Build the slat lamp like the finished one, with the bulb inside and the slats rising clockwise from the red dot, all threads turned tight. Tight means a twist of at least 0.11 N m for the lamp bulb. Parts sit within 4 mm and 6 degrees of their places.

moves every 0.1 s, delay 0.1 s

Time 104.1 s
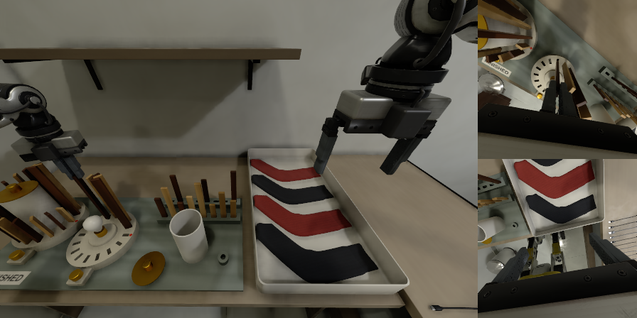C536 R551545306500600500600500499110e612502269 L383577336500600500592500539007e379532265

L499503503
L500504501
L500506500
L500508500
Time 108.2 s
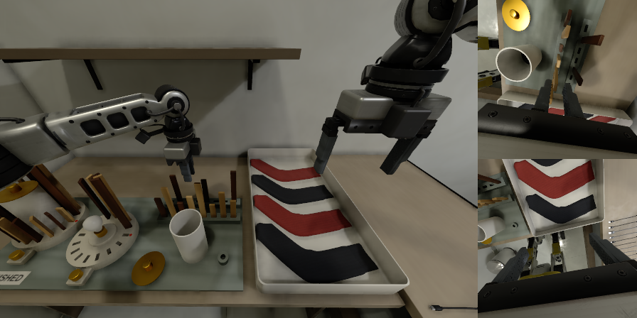C536 R551545306500600500600500499110e612502269 L465580338500600500500500600022e408533295

L502503500
hold
hold
L499507500
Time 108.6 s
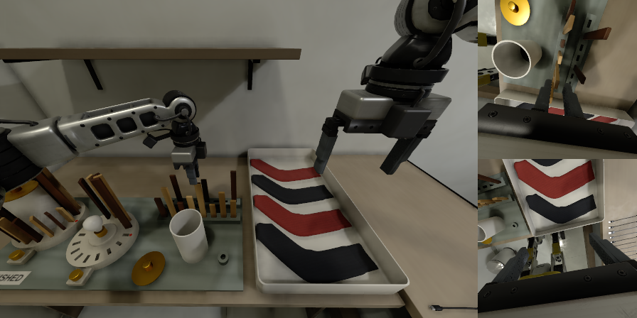C536 R551545306500600500600500499110e612502269 L467582338500600500500500600022e409534296

L499514499
L499517499
L500514499
L500508500
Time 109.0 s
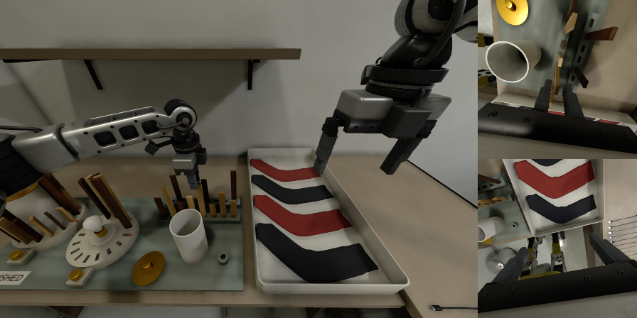C536 R551545306500600500600500499110e612502269 L467587338500600500500500600022e409536296

hold
hold
L500500500500500500478
hold
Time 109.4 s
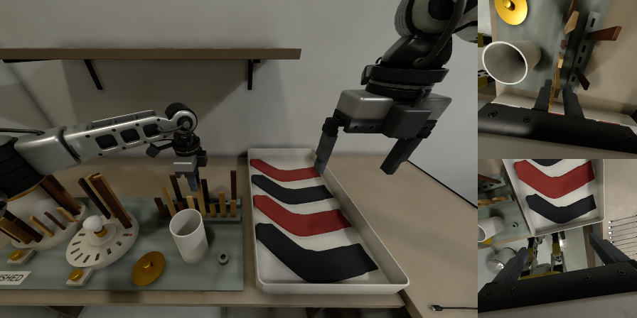C536 R551545306500600500600500499110e612502269 L467589338500600500500500600021e409537296

hold
hold
L500498500
L500487500e501491501
L500477501e500486501
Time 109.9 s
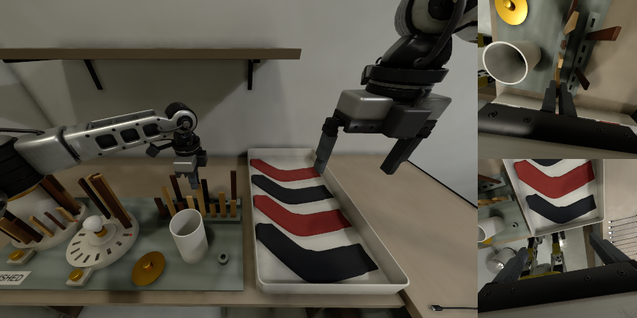C536 R551545306500600500600500499110e612502269 L467588338500600500500500600007e409537295

L499475508500504500500
L496479516500507500500
L490486519500510500500
L481492517500511500500
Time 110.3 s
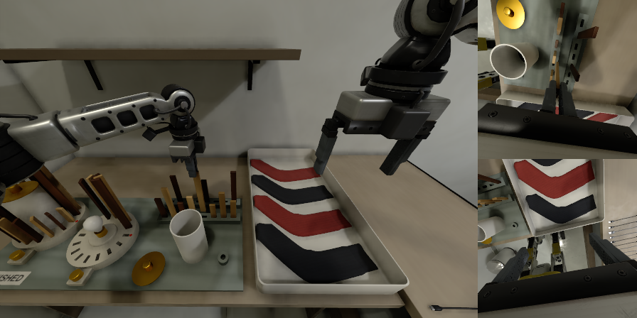C536 R551545305500600500600500499110e612502269 L465578342500600500507500600007e410532296

L466495515500513500500
L453495513500514500500
L447496510500513500500
L446496507501513500500
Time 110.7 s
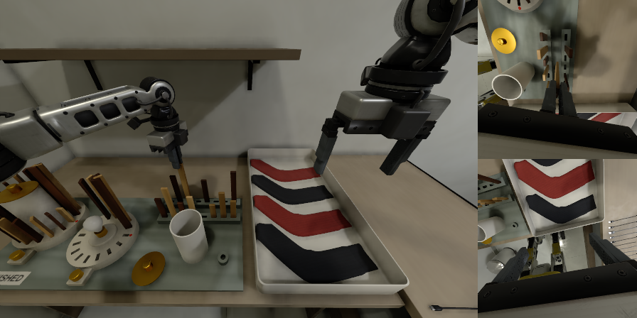C536 R551545306500600500600500499110e612502269 L450576348500600500526500597007e406531294

L446496505501512500500
L445496503500511500500
L445496502499511500500
L445496502500511501500
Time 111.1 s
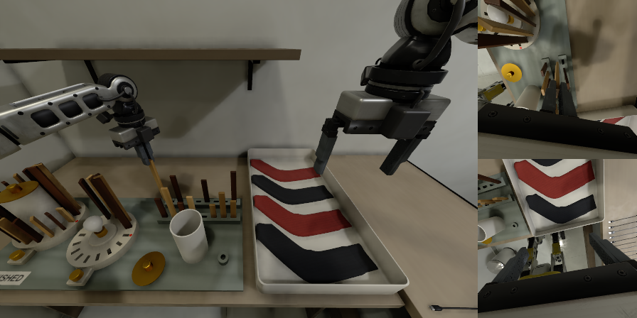C536 R551545306500600500600500499110e612502269 L426575350501600500542500591007e396531287

L446496501500511501500
L446496499500511500500
L445496497500512500500
L445497495500512501500
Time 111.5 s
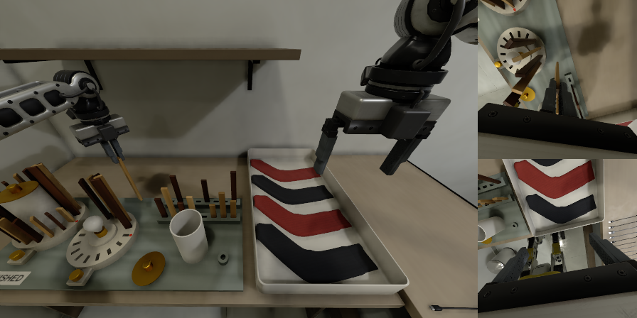C536 R551545306500600500600500499110e612502269 L403573350501600500556500583007e390530281

L446498492500510501500
L448500488500508500500
L456504481500507500500
L467509476500506500500
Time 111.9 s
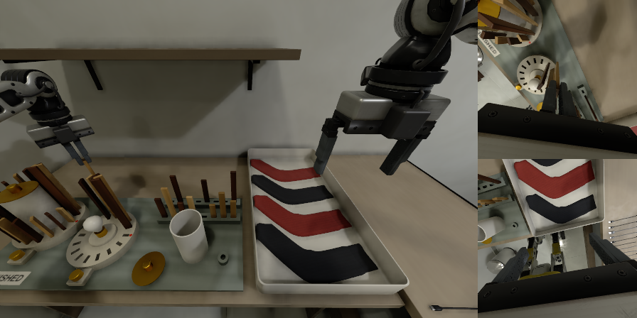C536 R551545306500600500600500499110e612502269 L381572345501600500567500574007e386530276

L484514473500504501500
L499516474
L507514479
L508510486500500499500
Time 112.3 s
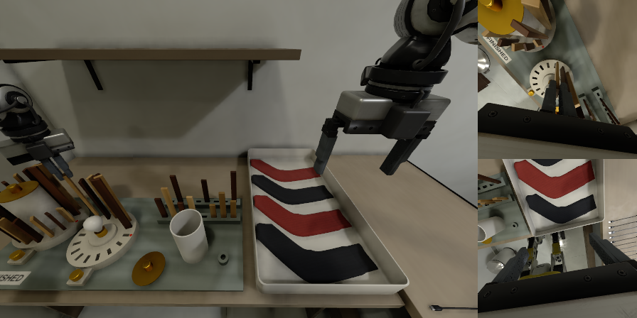C536 R551545306500600500600500499110e612502269 L375578334499600500571500571007e379532264

L505505493
hold
hold
hold
L498501503
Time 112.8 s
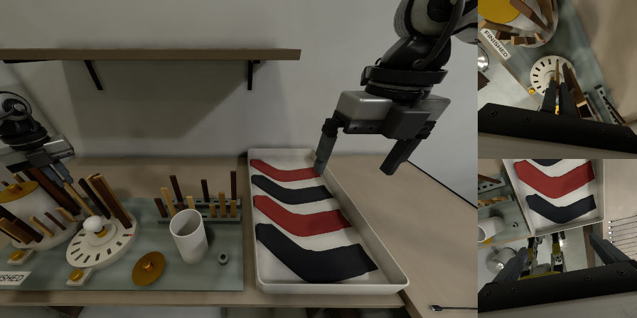C536 R551545306500600500600500499110e612502269 L377580332500600500570500571007e377533260

L496503504
L497504503
L499504501
L500506500
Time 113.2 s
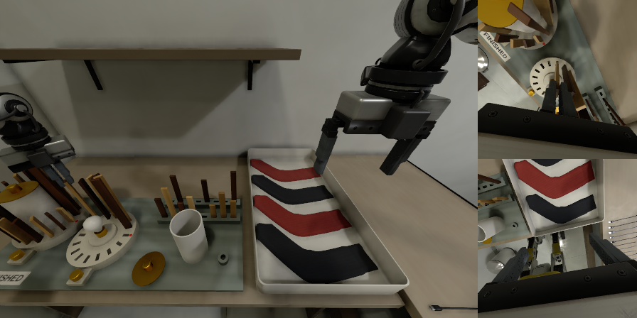C536 R551545306500600500600500499110e612502269 L376581333500600500570500571007e378533261

L500507500
L500505500
hold
hold
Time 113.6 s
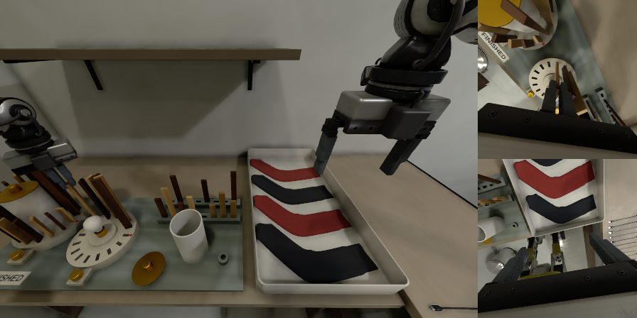C536 R551545306500600500600500499110e612502269 L376584333500600500571500571007e378534261

hold
L500505500
L500509500
L500508500
L500504500500500500510
L500501500500500500506
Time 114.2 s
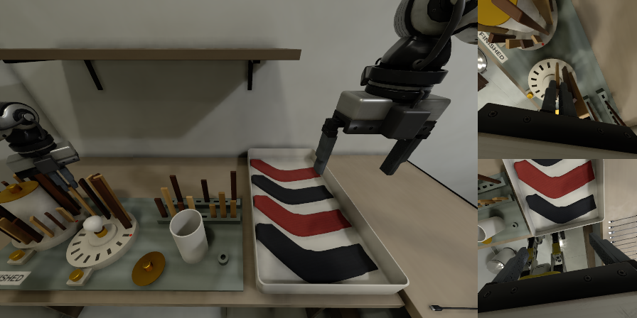C536 R551545306500600500600500499110e612502269 L376586333500600500571500571007e378535261

hold
hold
L500498500
L500487500
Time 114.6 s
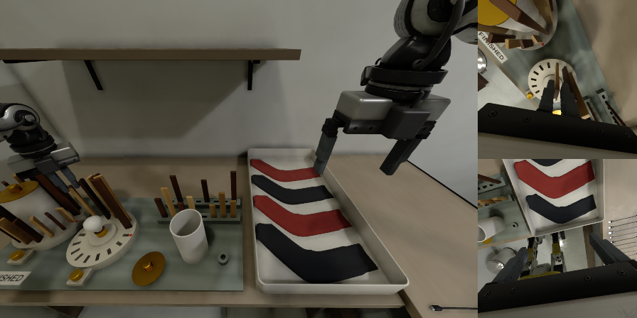C536 R551545306500600500600500499110e612502269 L376586333500600500571500571013e378535261

L504474501
L519469505500497500500e504489508
L536470510500494500509e507489513
L547476513500491500500e510492519
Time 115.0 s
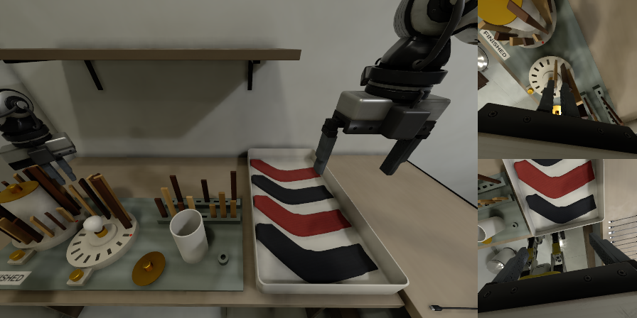C536 R551546306500600500600500499110e612502269 L379578334500600500569500572013e378533262

L552483513499490500500e513494522
L554489513500489500500
L555493512500488500500
L556497511500487500500
